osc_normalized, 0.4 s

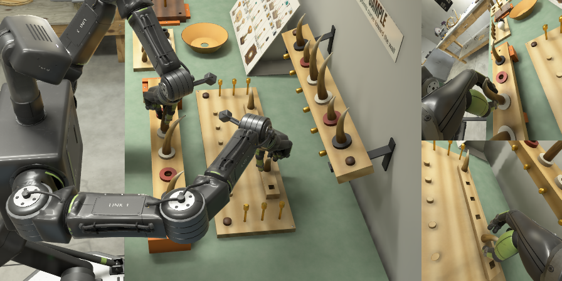R 595 19 54, 0 -2 -100, 71 71 -1, 39, tips 15 20 124, 24 74 125, 6 73 125, -10 40 66, -22 39 59. L 331 161 110, -4 2 -100, 34 -94 -3, 11, tips 14 -33 124, 24 -59 125, 6 -59 125, -10 -43 56, -22 -42 51. Base. Camera 305 -970 1089, 10 72 -69, 99 -12 2

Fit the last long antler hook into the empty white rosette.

[0.000, 0.000, 0.000, 0.000, 0.000, 0.000, 0.19, 0.000, 0.000, 0.000, 0.000, 0.000, 0.000, 0.000, 0.000, 0.000, 0.000, 0.000, 0.000, 0.000, 0.000, 0.000, 0.002, 0.001, -0.076, 0.000, 0.001, 0.007, 1.00, 0.000, 0.000, 0.000, 0.000, 0.000, 0.000, 0.000, 0.000, 0.000, 0.000, 0.000, 0.000, 0.000, 0.000, 0.000, 0.000, 0.000, 0.000]
